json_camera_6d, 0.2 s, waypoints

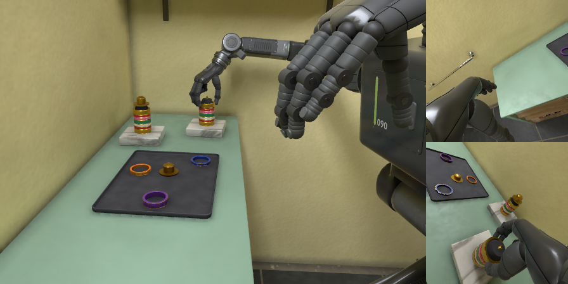R -21 -142 1175, 0 95 32, -88 15 -44, 54, tips 15 12 124, 24 81 125, 6 81 125, -10 42 59, -21 41 54. L 126 -23 310, -2 93 36, 99 -3 13, 96, tips 15 12 123, 21 -106 124, 4 -106 125, -13 -107 122, -28 -104 102. Base. Camera 1179, 2 -93 -36
{"right": {"position": [-0.021, -0.142, 1.175], "rotation": [0.469, 0.287, -0.835, -0.883, 0.150, -0.444], "gripper": 0.054, "thumb": [0.015, 0.012, 0.124], "index": [0.024, 0.081, 0.125], "middle": [0.006, 0.081, 0.125], "ring": [-0.010, 0.042, 0.059], "little": [-0.021, 0.041, 0.054]}, "left": {"position": [0.126, -0.023, 0.310], "rotation": [-0.136, -0.357, 0.924, 0.991, -0.031, 0.134], "gripper": 0.096, "thumb": [0.015, 0.012, 0.123], "index": [0.021, -0.106, 0.124], "middle": [0.004, -0.106, 0.125], "ring": [-0.013, -0.107, 0.122], "little": [-0.028, -0.104, 0.102]}, "base": [0.000, 0.000, 0.000]}

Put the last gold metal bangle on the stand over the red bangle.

{"right": {"position": [-0.021, -0.156, 1.170], "rotation": [0.469, 0.287, -0.835, -0.883, 0.149, -0.444], "gripper": 0.058, "thumb": [0.016, 0.010, 0.124], "index": [0.024, 0.084, 0.125], "middle": [0.006, 0.084, 0.125], "ring": [-0.010, 0.041, 0.060], "little": [-0.021, 0.041, 0.054]}, "left": {"position": [0.126, -0.023, 0.310], "rotation": [-0.136, -0.358, 0.924, 0.991, -0.031, 0.134], "gripper": 0.096, "thumb": [0.015, 0.012, 0.123], "index": [0.021, -0.106, 0.124], "middle": [0.004, -0.106, 0.125], "ring": [-0.013, -0.107, 0.122], "little": [-0.028, -0.104, 0.102]}, "base": [0.000, 0.000, 0.000]}
